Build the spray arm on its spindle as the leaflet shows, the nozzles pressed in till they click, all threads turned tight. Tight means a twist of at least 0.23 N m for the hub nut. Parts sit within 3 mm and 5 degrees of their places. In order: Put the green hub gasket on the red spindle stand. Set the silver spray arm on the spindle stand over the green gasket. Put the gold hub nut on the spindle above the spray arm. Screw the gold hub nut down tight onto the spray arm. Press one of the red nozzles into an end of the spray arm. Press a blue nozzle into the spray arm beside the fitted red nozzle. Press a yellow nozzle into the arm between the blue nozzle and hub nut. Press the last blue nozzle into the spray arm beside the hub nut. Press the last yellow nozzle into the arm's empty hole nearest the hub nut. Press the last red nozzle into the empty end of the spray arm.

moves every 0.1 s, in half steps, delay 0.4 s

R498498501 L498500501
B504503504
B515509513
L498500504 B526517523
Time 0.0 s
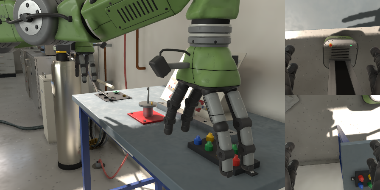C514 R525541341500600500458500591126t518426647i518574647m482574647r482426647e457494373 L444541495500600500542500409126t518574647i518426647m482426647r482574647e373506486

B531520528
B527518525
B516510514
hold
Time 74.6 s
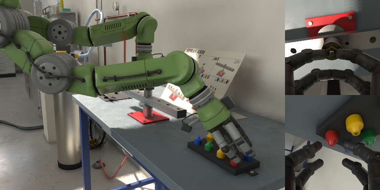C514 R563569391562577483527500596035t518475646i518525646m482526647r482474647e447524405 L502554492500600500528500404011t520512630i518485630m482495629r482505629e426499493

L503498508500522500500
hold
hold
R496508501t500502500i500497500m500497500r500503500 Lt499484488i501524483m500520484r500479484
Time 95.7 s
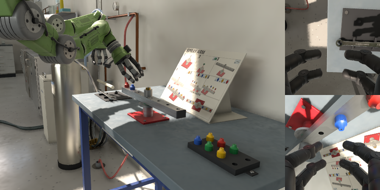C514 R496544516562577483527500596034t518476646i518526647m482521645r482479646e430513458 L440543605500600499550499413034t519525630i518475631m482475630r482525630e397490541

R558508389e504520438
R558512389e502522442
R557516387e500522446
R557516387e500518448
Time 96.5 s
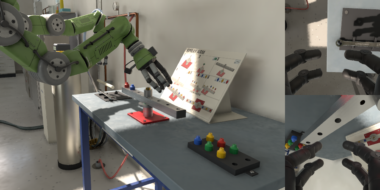C514 R522545469561577482527500596035t518475646i518526646m482525647r482475646e433524430 L440543605500600499550499413034t519525630i518475631m482475630r482525630e397490542

R554524390
R554526390
R554526390
R552528391
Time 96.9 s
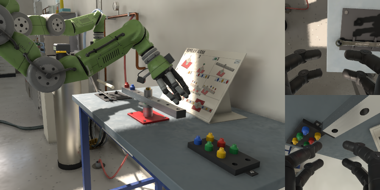C514 R535549445561577482528500596035t518475646i518526646m482525647r482475646e433527420 L440543605500600499550499413034t519525630i518475631m482475630r482525630e397490542

R552528394
R549530400
R538538423
R524544451
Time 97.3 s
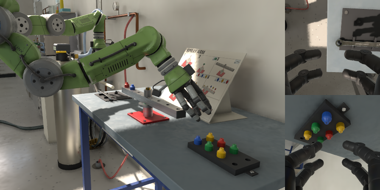C514 R546555421561577482528500596035t518475646i518526646m482525647r482475646e435528414 L440543605500600499550499413034t519525630i518475631m482475630r482525630e397490542

R510540476
R501532492
R499518498
R498506501
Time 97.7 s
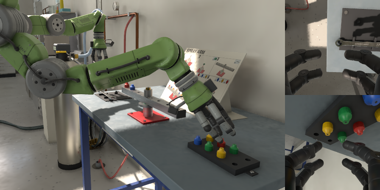C514 R556563402561577482528500596035t518475646i518526646m482525647r482475646e441528409 L440543605500600499550499413034t519525630i518475631m482475630r482525630e397490542

hold
hold
hold
hold
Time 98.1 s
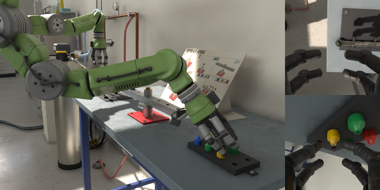C514 R557569400562577482528500596035t518475646i518526646m482525647r482475646e441529408 L440543605500600499550499413034t519525630i518475631m482475630r482525630e397490542

R498500501
hold
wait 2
R496510501t500505500i500495500m500494500r500505500
R494520502t500511500i500490500m500488500r500510500
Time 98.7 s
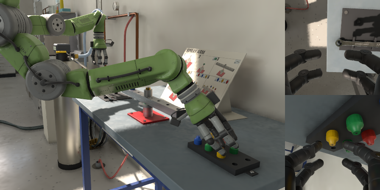C514 R557569401562577482528500596035t518475646i518526646m482525647r482475646e441529408 L440543605500600499550499413034t519525630i518475631m482475630r482525630e397490542

R496518501t500511500i500489500r500511500
R499508498t500504499i500495499m500494498r500506499
R499502498t500514493i500479491m500479490r500520491
Rt500526485i500464479m500465478r500534479
Rt501532481i500456471m500462473r500538473
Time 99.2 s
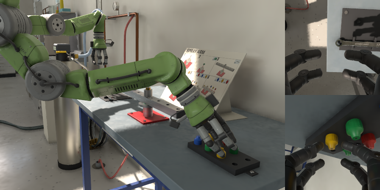C514 R556571401562577482528500596026t518480647i518522646m482521647r482479646e441529408 L440543605500600499550499413034t519525630i518475631m482475630r482525630e397490542

Ri500457471m500469477r500532477
R497490500t500532481i500456470m500468477r500532477
R497476500
R498460501
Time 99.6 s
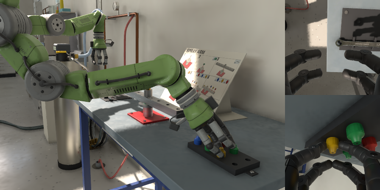C514 R556572401562577482528500596016t518485645i518517645m482505641r482494642e441529408 L440543605500600499550499413034t519525630i518475631m482475630r482525630e397490542

R495450506
R486438525
R475430548
R461440575
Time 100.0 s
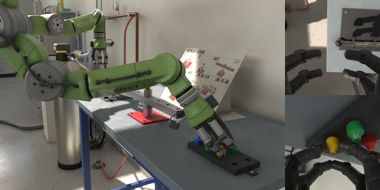C514 R556570401562577482528500596015t518486645i518516645m482504641r482494641e441529408 L440543605500600499550500413034t519525630i518475631m482475630r482525630e397490542

R450456595
R446464606
R444466607
R444470607
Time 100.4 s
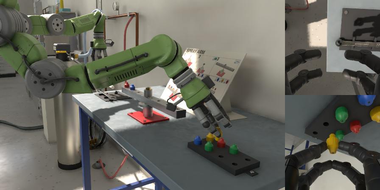C514 R554558407562576482528500596015t518486645i518516645m482504641r482494641e440528410 L440543605500600499550500413034t519525630i518475631m482475630r482525630e397490542

R446474606
R444476607
R442478608
R442478608
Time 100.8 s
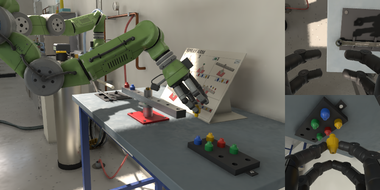C514 R542549429562576482528500596015t518486645i518516645m482504641r482494641e435527415 L440543605500600499550499413034t519525630i518475631m482475630r482525630e397490542

R442482608
R442482608
R442482608
R441484607
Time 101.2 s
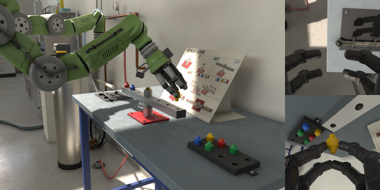C514 R531544452562576482528500596015t518486645i518516645m482504641r482494641e434526422 L440543605500600499550500413034t519525630i518475631m482475630r482525630e397490542

R443486605
R443490605
R442496604
R445510591
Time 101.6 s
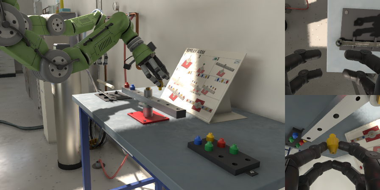C514 R518540476562576482528500596015t518486645i518516645m482504641r482494641e434522433 L440543605500600499550499413034t519525630i518475631m482475630r482525630e397490542

R453524576
R474540543
R491548511
R499542496
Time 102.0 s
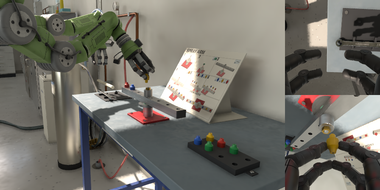C514 R506538499562576481528501596015t518486645i518516645m482504641r482494641e433516447 L440543605500600499550499413034t519525630i518475631m482475630r482525630e397490541

R501528494503498500500
R499514496
hold
hold
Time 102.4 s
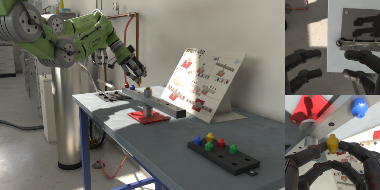C514 R500546511562576481528501596015t518486645i518516645m482504641r482494641e431515453 L440543605500600499550499413034t519525630i518475631m482475630r482525630e397490541

hold
hold
hold
R501498494
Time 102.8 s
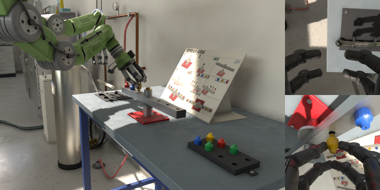C514 R500550510562577482528500596015t518486645i518516645m482504641r482494641e431517452 L440543605500600499550499413034t519525630i518475631m482475630r482525630e397490541

hold
hold
hold
R499502496
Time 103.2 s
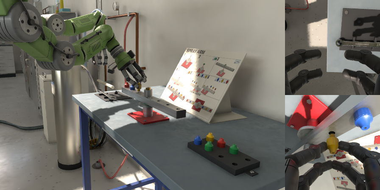C514 R500550510562577482528500596015t518486645i518516645m482504641r482494641e431517451 L440543605500600499550499413034t519525630i518475631m482475630r482525630e397490541

R499506496
R499510496
R500512497t501531482
R499512498
R499514496
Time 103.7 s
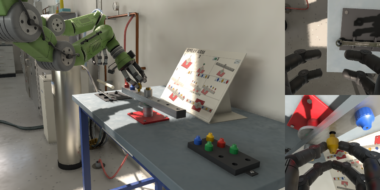C514 R500551510562577482528500596015t518486645i518516645m482504641r482494641e431517451 L440543605500600499550499413034t519525630i518475631m482475630r482525630e397490541

R499518496
R502518496
R502520496
R501520494
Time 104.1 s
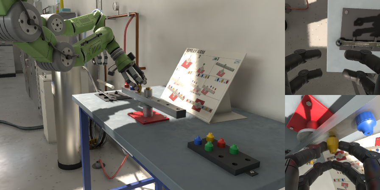C514 R500553510562577483528500596015t518486645i518516645m482504641r482494641e431518451 L440543605500600499550499413034t519525630i518475631m482475630r482525630e397490541

hold
hold
R501506494
R499500496
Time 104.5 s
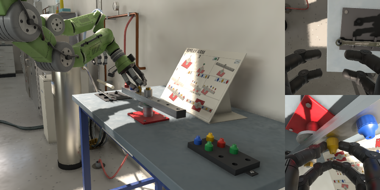C514 R500554510562577483527499596015t518486645i518516645m482504641r482494641e431518451 L439543605500600499550499413034t519525630i518475631m482475630r482525630e397490542

R499498496
R499498496
hold
hold
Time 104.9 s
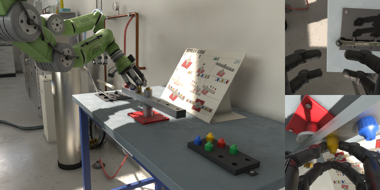C514 R500554510562577483527500596015t518486645i518516645m482504641r482494641e431518451 L440543605500600499550499413034t519525630i518475631m482475630r482525630e397490542

Rt500517492i500474488m500483490r500518490
R499500496t500499500i500499500m500499500r500501500
Ri500501500m500501500r500499500
R500498497t500499500i500501500m500501500r500499500
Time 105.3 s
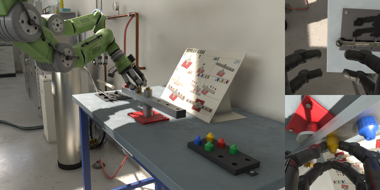C514 R500554510562577482527500596015t519486645i518516645m482504641r482494641e431518451 L440543605500600499550499413034t519525630i518475631m482475630r482525630e397490541

R500496497t500499500i500501500m500501500r500499500
R500490497t500498500i500501500m500502500r500498500
R500468497t500491500i500507500m500512502r500489502
R501446492t500492501i500508500m500515503r500487503
R516444464i500505500m500514503r500487503
R534456434i500501501m500510503
